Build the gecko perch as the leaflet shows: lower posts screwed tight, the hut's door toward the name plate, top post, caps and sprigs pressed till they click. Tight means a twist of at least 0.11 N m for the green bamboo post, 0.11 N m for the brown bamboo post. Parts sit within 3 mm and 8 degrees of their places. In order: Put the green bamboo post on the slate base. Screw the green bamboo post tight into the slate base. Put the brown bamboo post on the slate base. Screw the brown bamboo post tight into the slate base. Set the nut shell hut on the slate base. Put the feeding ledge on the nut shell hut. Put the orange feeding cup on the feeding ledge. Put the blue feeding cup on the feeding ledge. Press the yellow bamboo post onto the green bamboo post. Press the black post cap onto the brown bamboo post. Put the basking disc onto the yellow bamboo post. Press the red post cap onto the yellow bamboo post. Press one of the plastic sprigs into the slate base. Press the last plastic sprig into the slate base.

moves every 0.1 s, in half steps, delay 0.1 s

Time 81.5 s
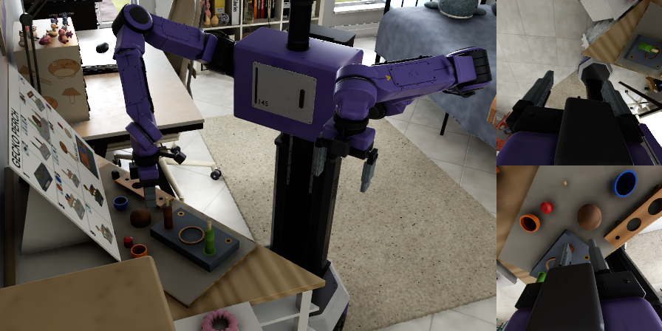C534 R438726538501600500469500595035e427627616 L554662481501600502414500551094e629616532

R467538526500460502500e485558479
R483524516500478502500
R492512510
hold
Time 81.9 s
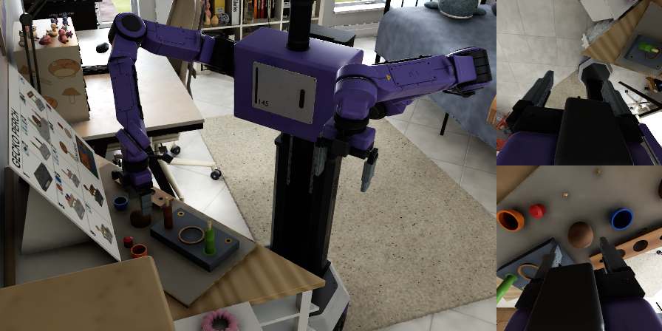C534 R431733543501600500444500583075e422634620 L555662481501600502414500551094e629616532

hold
R501500506
hold
hold
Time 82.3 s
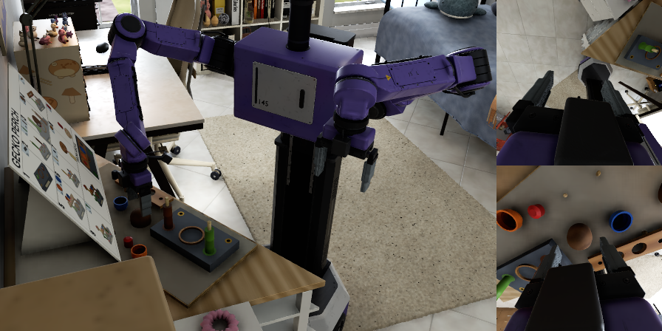C534 R431734543500600500443500582075e422634620 L555662481501600502414500551094e629616532

hold
R499514506
R499530506
R499548506502500502500
R499554506
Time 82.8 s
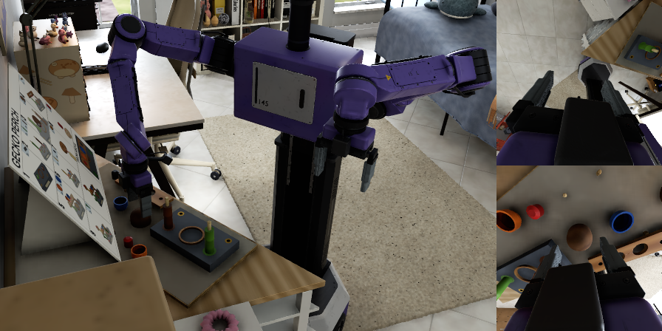C534 R431736543500600500443500582075e422634619 L555662481501600502414500551094e629616532

R499550506
R501540506
R501524504
hold
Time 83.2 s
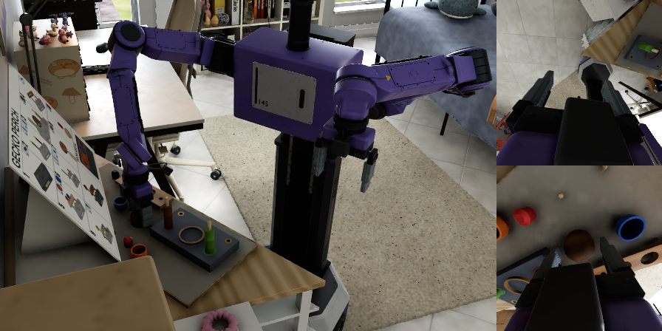C534 R431744543500600501443499582075e423638615 L555662480501600502414500551094e629616532

hold
hold
R499500506500500500477
hold
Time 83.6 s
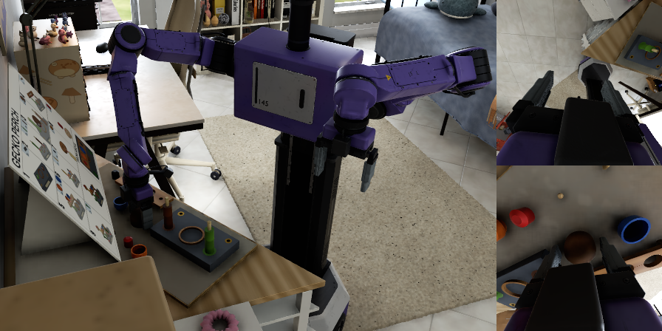C534 R431746543500600501443499582075e423638615 L555662481501600502414500551094e629616532

hold
hold
R502496508e504528472
R511480514500502502494e504516481
R526462525500506502500
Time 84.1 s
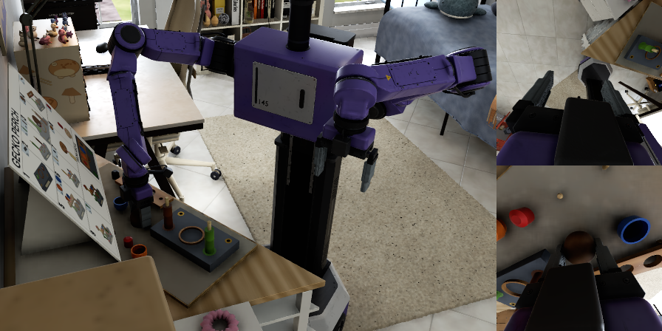C534 R431745543501600501443500582057e422638615 L555662481501600502414500551094e629616532

R553446546500510502500
R580442561500518502500
R607448553500526502500e522462479
R622460527500532502500e535468445
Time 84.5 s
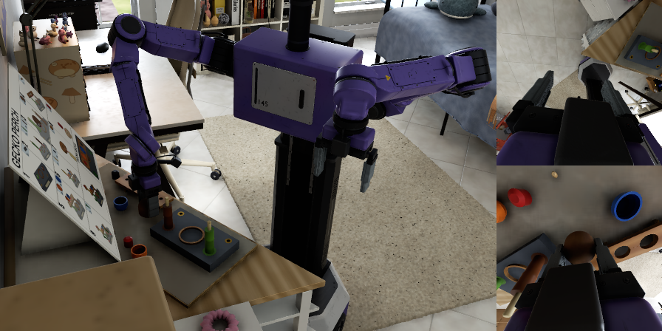C534 R438738548500600500447500585057e423632620 L554662480501600502414500551094e629616532

R625478484502536500500e551482403
R617490443502538500500e564498376
R597498406500534500500e567520365
R574500386500530500500e565542372
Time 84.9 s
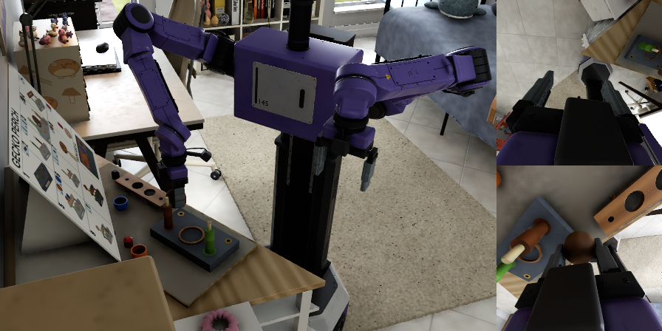C534 R458733548500600501465499594057e430624612 L555662481501600502414500551094e629616532

R551502383498522498500e556556388
R532502393498518498500e548566406
R519504416498512498500
R510506441498508500500
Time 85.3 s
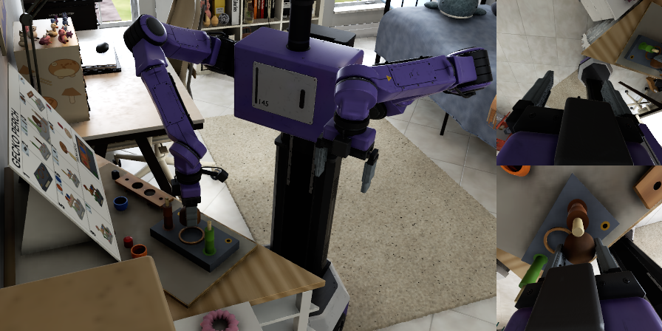C534 R468733529500600501479499598057e441627595 L555662480501600502414500551094e629615532

R505506466
hold
hold
hold
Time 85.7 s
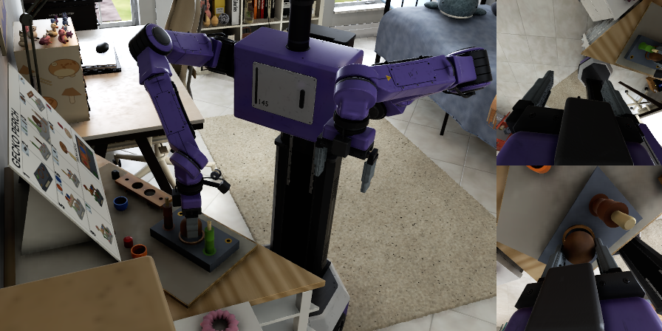C534 R469734521500600501483499599057e444630590 L555662480501600502414500551094e629616532

R501500504
hold
hold
hold
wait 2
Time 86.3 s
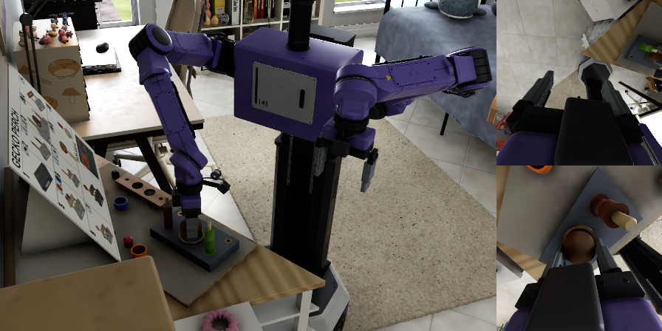C534 R469734521500600501483499599057e444630590 L555662481501600502414500551094e629616532

hold
R503510503498500500500
R503520503
R503528503498500498500
R502526502
R502518502498500500500
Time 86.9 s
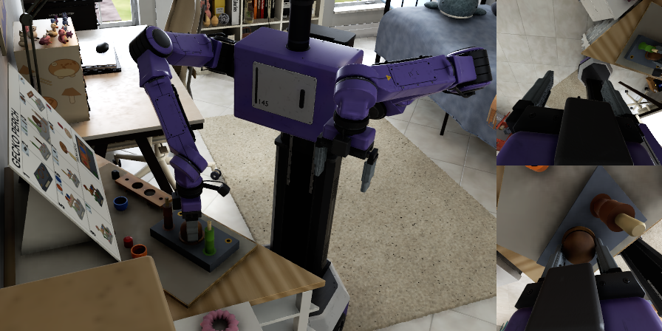C534 R469737521501600500483500599057e444631590 L555662481501600502414500551094e629616532

hold
hold
hold
hold
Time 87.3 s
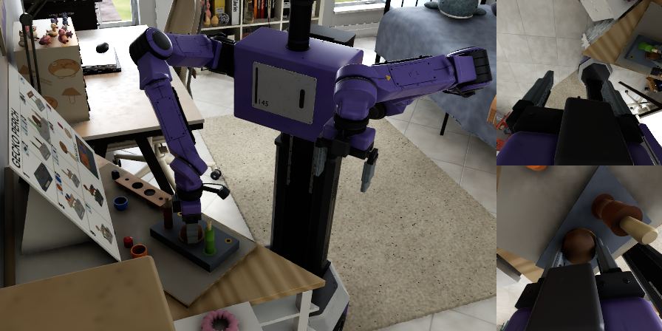C534 R469739521501600500483501599057e444632589 L555662481501600502414500551094e629616532

R503502503500500500511
hold
hold
hold
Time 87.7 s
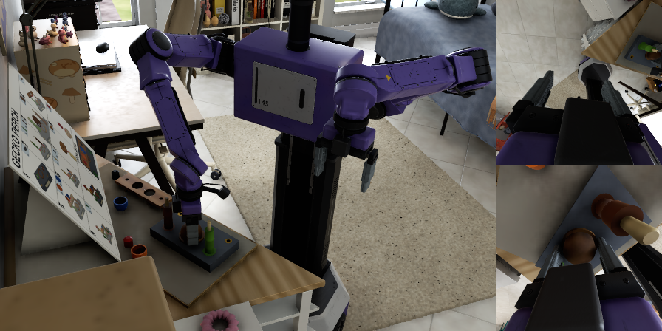C534 R469739521501600500483500599068e444632589 L555662480501600502414500551094e629616532

R501496504
R501474504
R497452507498496502500e494514499
R485440524498474502500e475508518
R467442548498446502500e451514539
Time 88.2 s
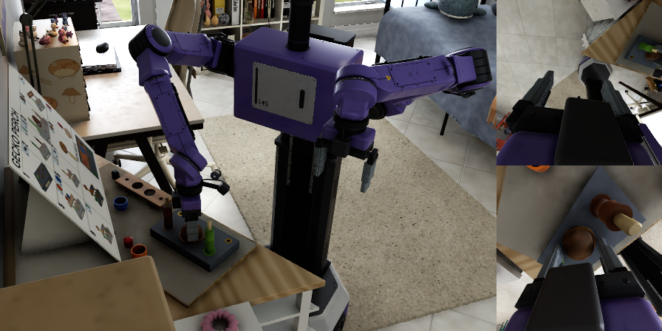C534 R469734521501600499482501598068e444630590 L555662480501600502414500551094e629616532

R448456574500416502500e434522557
R435470589500398500506e425534571
R427484599502388502500e424544577
R426492602502384502500e430552582
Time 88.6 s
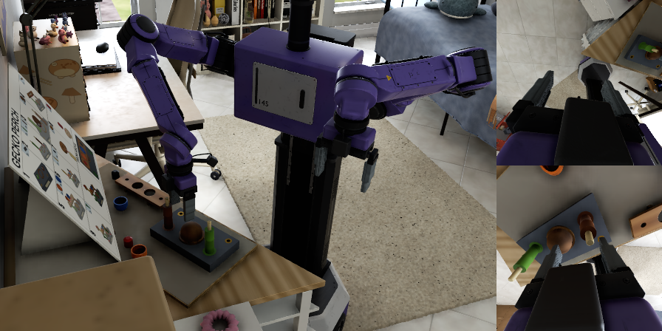C534 R461726532501600499438501579074e434628603 L555662481501600502414500551094e629616532

R426498602503382503500e438556583
R427502601502382502500e447558587
R426508604502382502500e456560589
R426516606502382502500e466562589
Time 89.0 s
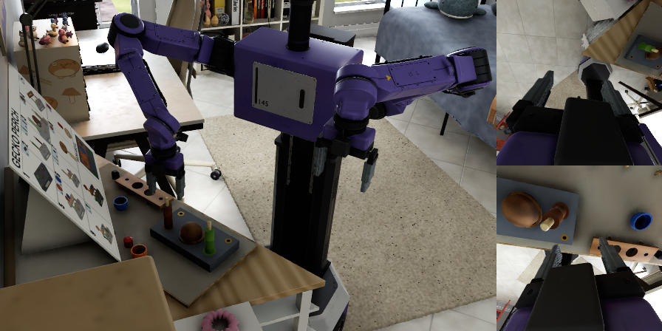C534 R448725548501600499402501521074e421634623 L555662480501600502414500551094e629616532

R424530606501382504500e475566585
R426544604501386504500
R432556594502396502500
R442562584502410502500
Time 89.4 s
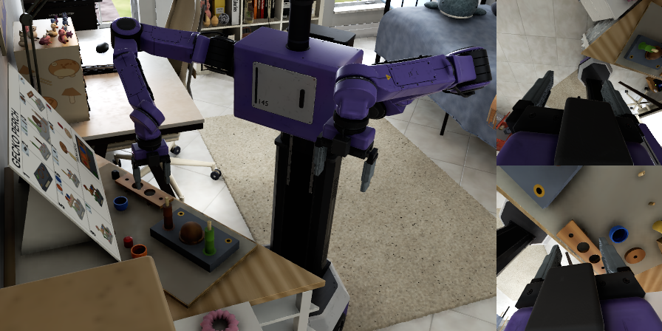C534 R436730565500600498411499455074e416646645 L555662481501600502414500551094e629615532

R457556566502430502500
R468544550502448502500
R482526532502470502500
hold
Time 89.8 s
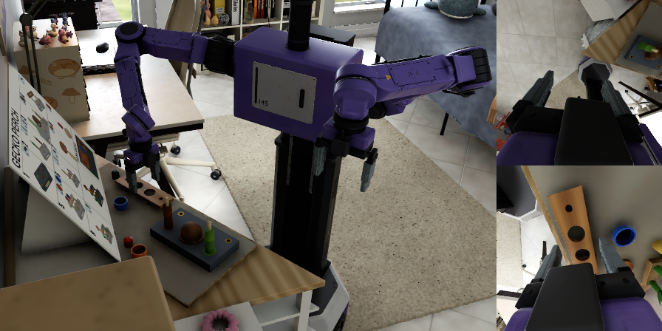C534 R428739574501600499436500423074e417654658 L555662481501600502414500551094e629615532

hold
hold
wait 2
R500500510
hold
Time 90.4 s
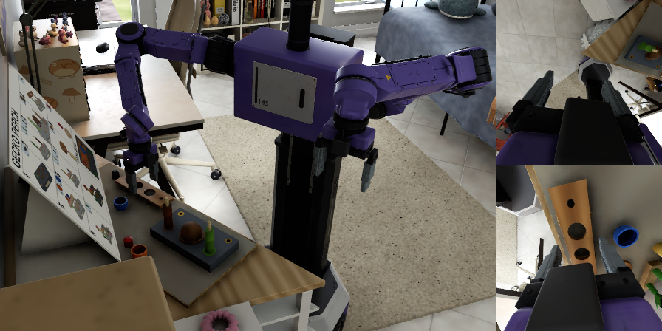C534 R428740575500600499438500421074e417654659 L555662481501600502414500551094e629615532

hold
hold
hold
R500516508
R498532511502498502500
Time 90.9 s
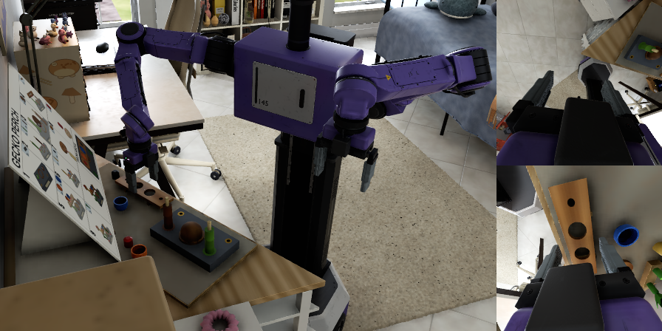C534 R428739575500600499438500421074e417655660 L555662481501600502414500551094e629615532

R498542511
R500538510
R502524508
hold
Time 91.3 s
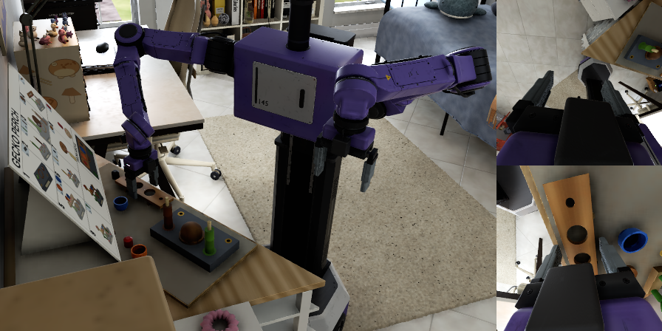C534 R427745576500600500439500421074e416655657 L555662481501600502414500551094e629615532

hold
hold
R500502508500500500472
hold
hold
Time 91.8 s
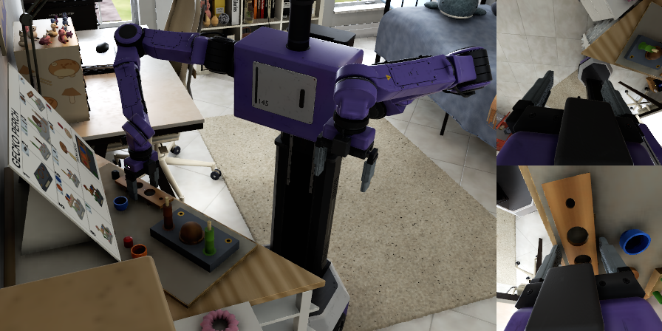C534 R428746576500600500439500421074e416655657 L555662481501600502414500551094e629615532

hold
R502496508
R503476503e493488457
R509448496e494482460
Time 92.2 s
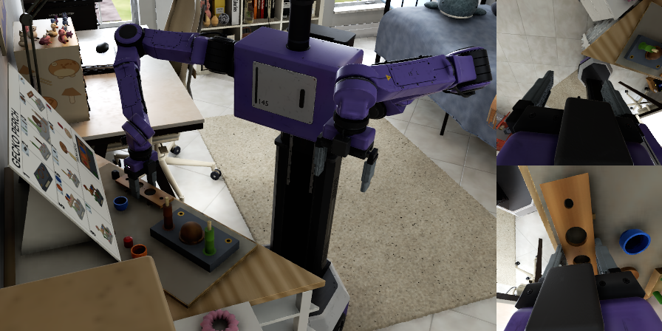C534 R428746576500600500439500421055e416655657 L555662481501600502414500551094e629615532

R519414482e494470450
R530390467e492456434
R538376457
R541374450
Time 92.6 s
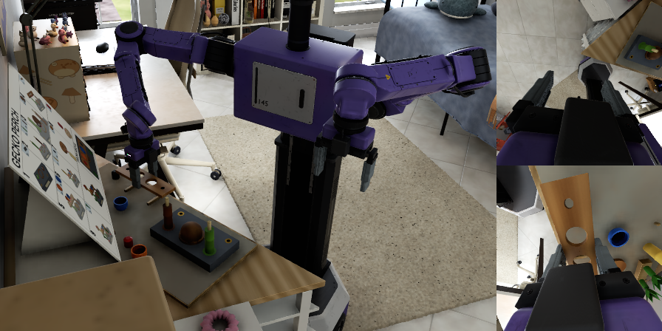C534 R430731571500600499439499421055e417653657 L555662481501600502414500551094e629616532

R547382441
R554396429
R567426412
R576456398e526442335
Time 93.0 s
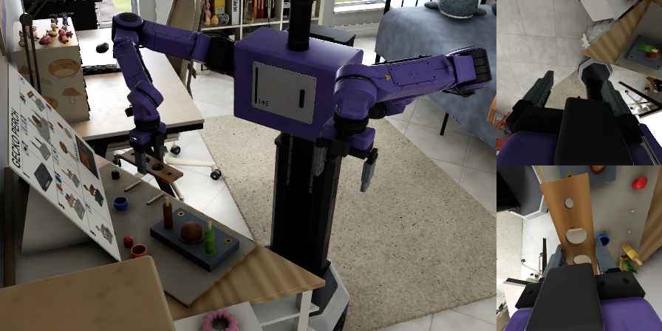C534 R438712560499600500439500421055e417642647 L555662481501600502414500551094e629615532

R583482388e536462325
R586498386e547484324
R586506386e558494330
R585512388e566512337
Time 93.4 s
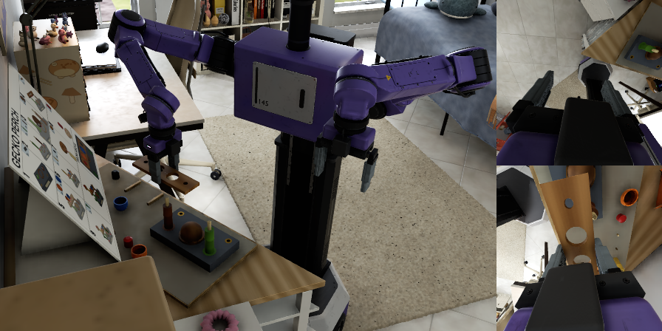C534 R452708541499600501439501421055e421632625 L555662480501600502414500551094e629615532

R576516398e567524355
R567520412e565536372
R549524434
R535522454
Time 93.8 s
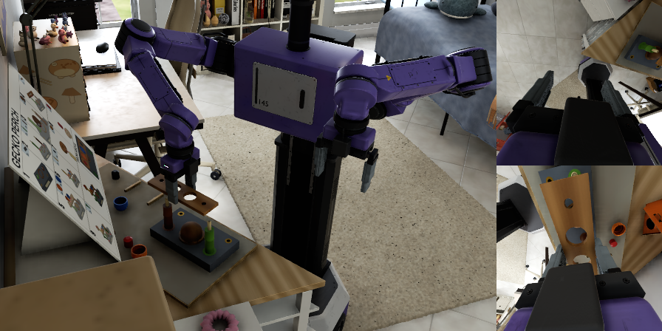C534 R465710524500600501439501421055e431631604 L555662480501600502414500551094e629616532

R517518476
R506510491
hold
hold
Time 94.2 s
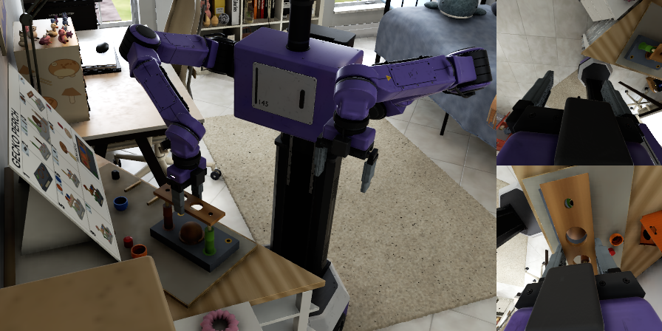C534 R468713519500600500439500421055e435633598 L555662480501600502414500551094e629616532

hold
hold
hold
hold
R500502502
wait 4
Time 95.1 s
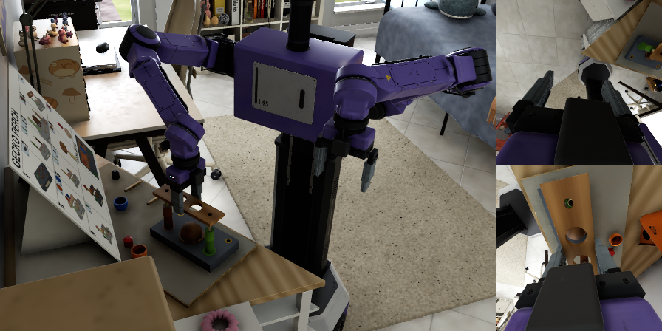C534 R468713518500600500439500421055e435633597 L555662480501600502414500551094e629616532

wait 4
R499508504500500502500
R497516505501502504500
R499522504
R501524504
R501526504
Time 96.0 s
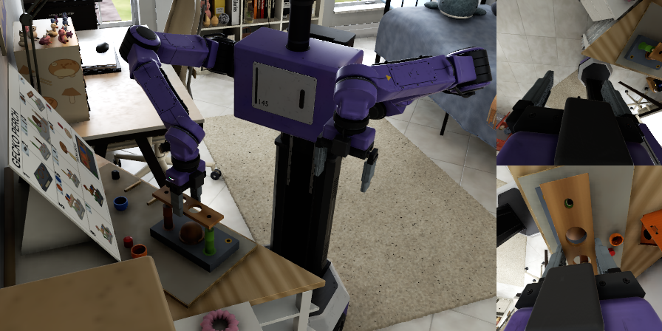C534 R467715519499600501439500421055e436633597 L555662481501600502414500551094e629616532

R501530504
R501532504
R500530502498500500500
R501522504e508544472
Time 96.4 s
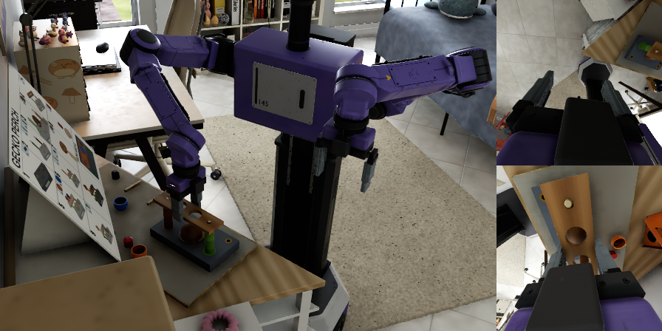C534 R467720519499600501438500421055e436635596 L555662481501600502414500551094e629616532

hold
hold
hold
R501500504500500502513
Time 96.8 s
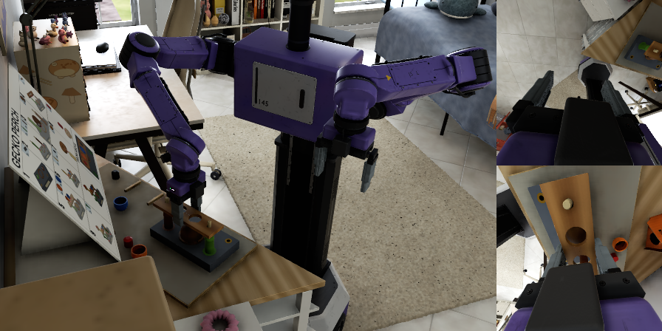C534 R467723519499600500438499421055e435637595 L555662480501600502414500551094e629616532

hold
hold
hold
R502496502
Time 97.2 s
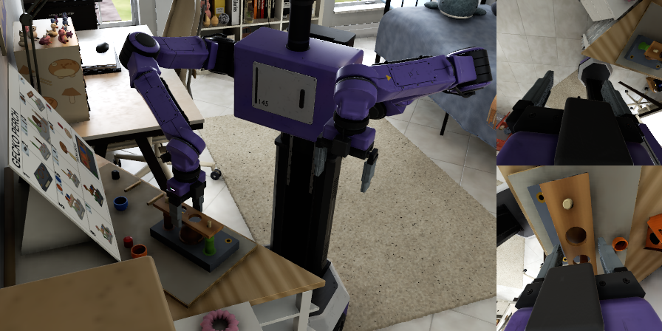C534 R467723519498600500439499421068e435637595 L555662480501600502414500551094e629616532

R500476502500502500500
R494454499500504498500
R476440495497516497500
R457442489495528495500
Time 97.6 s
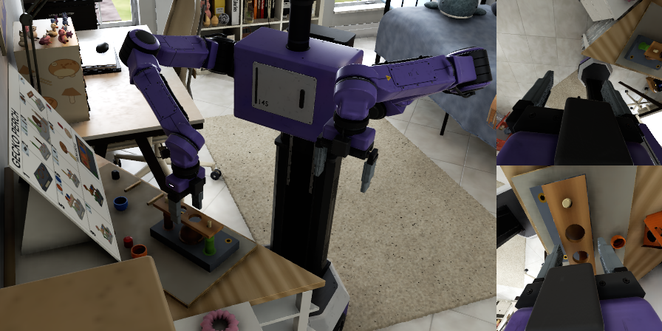C534 R466718518499600500437499422068e435636596 L555662480501600502414500551094e629616532

R439458484495538495500
R428476480493542495488e498530488
R426492481493544495500
R428502480492546493500
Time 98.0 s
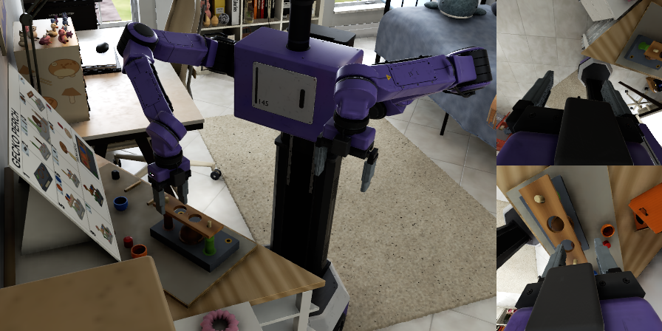C534 R456711515502600497422499437056e433632600 L555662481501600502414500551094e629616532

R429512482492546493500
R433528484491544496500
R442560486493538497500
R455590491494530499500e510578453
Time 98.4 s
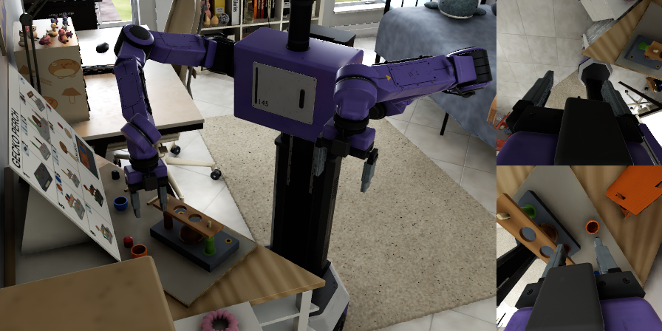C534 R444713511504599491408500460056e430635603 L555662481501600502414500551094e629616532

R472608496496520499500
R488608502498512498500
R499592506
R508570509500502500500
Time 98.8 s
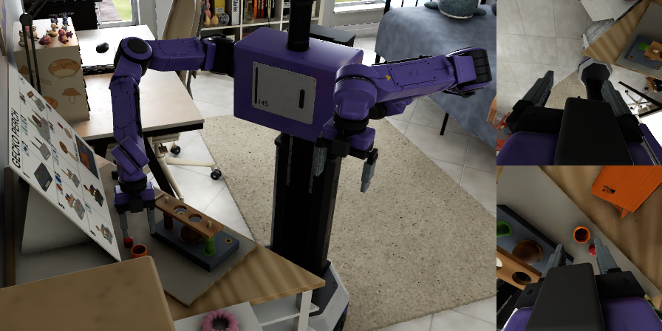C534 R437730508504599488404501473056e429643600 L555662480501600502414500551094e629616532

R512542510
hold
hold
hold
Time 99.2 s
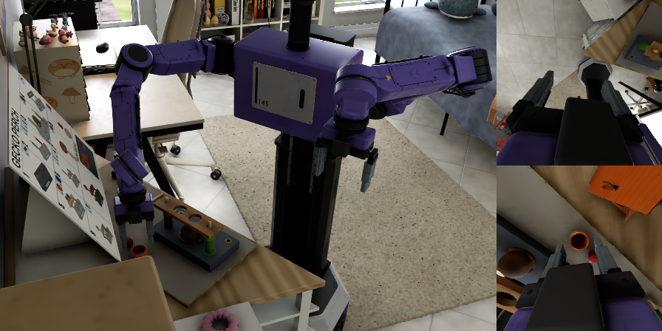C534 R436737508504599487403500475056e430647598 L555662481501600502414500551094e629616532

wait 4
R521504514
hold
hold
hold
R521520510500494500500
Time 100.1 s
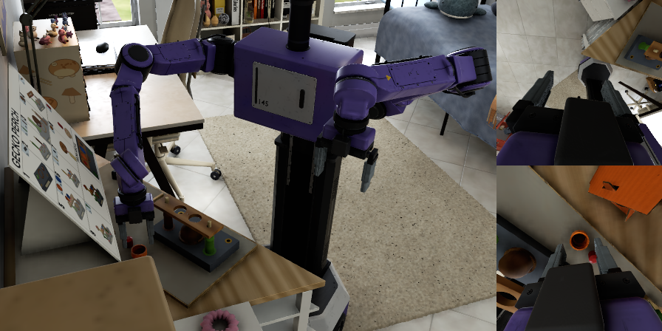C534 R436737508504599487403500475056e430647598 L555662481501600502414500551094e629616532

R522534510
R522544508
R522540508
R521528510
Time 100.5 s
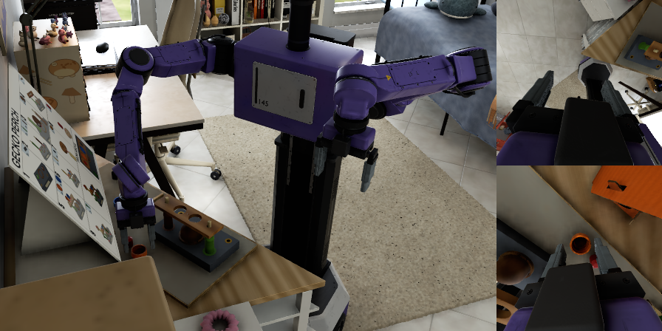C534 R437741507504599486403500474056e430648597 L555662481501600502414500551094e629616532

hold
hold
R519504514
R519504514502494500480
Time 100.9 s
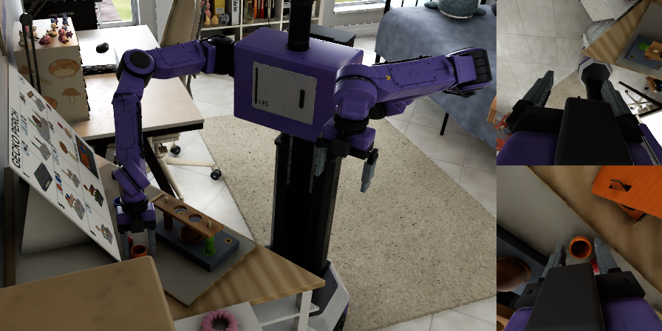C534 R437743507503599486403500475056e431650596 L555662481501600502414500551094e629616532

hold
hold
R521504514
R521500514
R523482513502496500495e520530471
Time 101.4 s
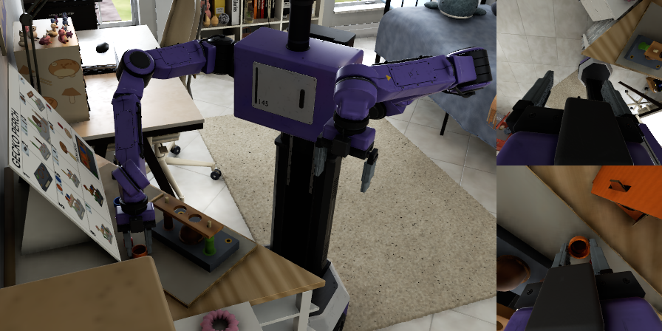C534 R436743507504599486403500474039e431650596 L555662480501600502414500551094e629616532

R526458515e517518474
R534428517502496502500e515494485
R543404519e517478484
R556390521502496502500e519468486
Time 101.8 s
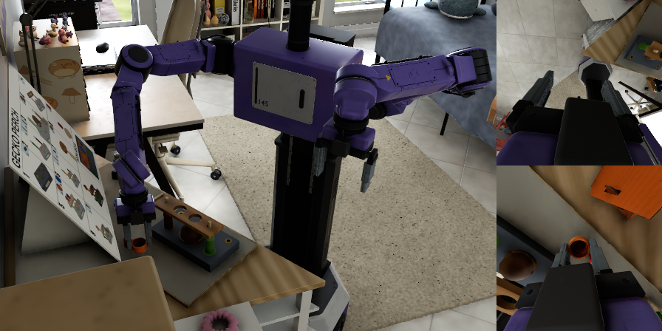C534 R437735507503599485403499475039e430647598 L555662480501600502414500551094e629616532

R562388522e523468483
R577400525502498500500e526470478
R591418526e531472473
R608448528502500500500e535482464
